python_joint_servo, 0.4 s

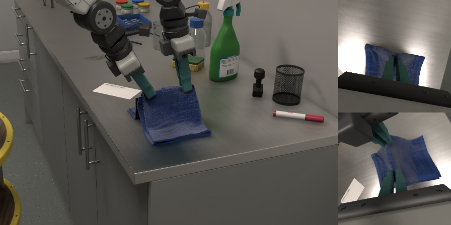R joints -14 24 7 116 -19 10 23, 635 52 1008, 49 30 -82, 24 -95 -20, 8. L joints -20 40 -16 78 -4 53 24, 733 83 1009, 20 5 -98, 25 -97 0, 9. Camera 552 -1177 1526, 10 90 -43, 99 -10 3
right.servo_j([-0.237, 0.413, 0.123, 2.017, -0.326, 0.182, 0.408])
right.gripper.move(0.008)
left.servo_j([-0.357, 0.701, -0.287, 1.355, -0.065, 0.928, 0.424])
left.gripper.move(0.009)

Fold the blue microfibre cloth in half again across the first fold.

right.servo_j([-0.069, 0.391, 0.436, 1.959, -0.112, 0.243, 0.361])
right.gripper.move(0.007)
left.servo_j([-0.253, 0.564, -0.291, 1.384, -0.068, 1.009, 0.289])
left.gripper.move(0.006)
